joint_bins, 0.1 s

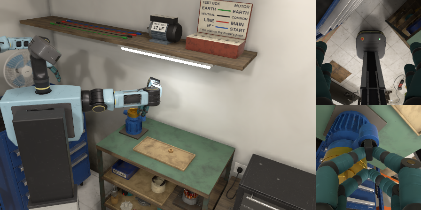R joints 31 88 -41 79 110 -83 172, 399 -515 181, 2 34 -94, -100 7 1, 4, tips 18 -9 131, 19 11 131, -19 5 130, -19 -5 130. L joints 144 8 -131 80 -31 81 -44, 473 41 416, 0 0 -100, 0 -100 0, 112, tips 19 66 131, 19 -66 131, -19 -66 131, -19 66 131. Torso joints 813. Base. Camera -1115 -223 1038, 86 -23 -46, -24 -97 4

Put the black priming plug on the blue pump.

128 128 128 128 128 128 128 20 128 125 128 128 131 128 128 130 128 128 125 128 128 128 128 128 128 128 128 255 128 128 128 128 128 128 128 128 128 128 128 128 128 128 128 128
